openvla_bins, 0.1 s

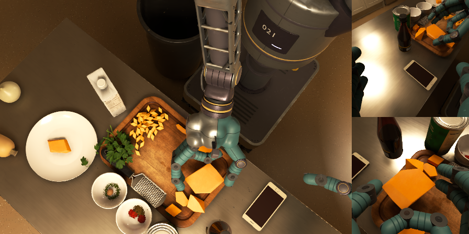R 86 182 1003, -9 85 51, -100 -9 -2, 118, tips 0 -77 231, 37 69 235, 0 69 236, -37 -35 156. L 369 281 854, -84 14 53, -1 -97 24, 202, tips 0 120 232, 37 -117 234, 0 -117 234, -37 -117 234. Camera 1109, 1 -25 -97

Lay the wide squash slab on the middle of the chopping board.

122 125 128 128 129 127 131 128 128 128 128 128 128 128 128 128 128 128 128 128 128 128 128 128 128 255 128 128 128 128 128 128 128 128 128 128 128 128
